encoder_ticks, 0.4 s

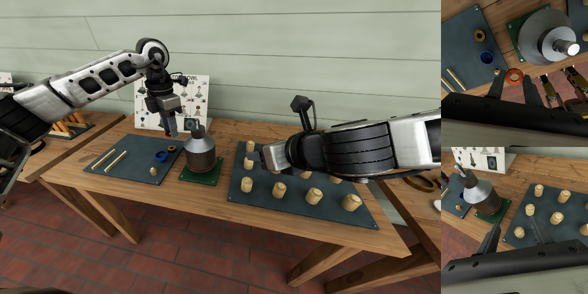R joints 124 33 -121 132 -133 45 88, 430 -17 191, 61 45 -65, 59 -81 0, 57. L joints 89 50 -73 92 -91 107 9, 476 270 188, -1 1 -100, -54 -84 0, 34. Torso joints 421. Camera 123 20 445, 75 18 -63, 23 -97 0
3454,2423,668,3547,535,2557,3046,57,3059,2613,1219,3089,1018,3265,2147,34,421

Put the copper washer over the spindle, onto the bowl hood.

3458,2423,668,3547,539,2556,3045,57,3245,2475,1050,2962,1138,3229,2176,25,420
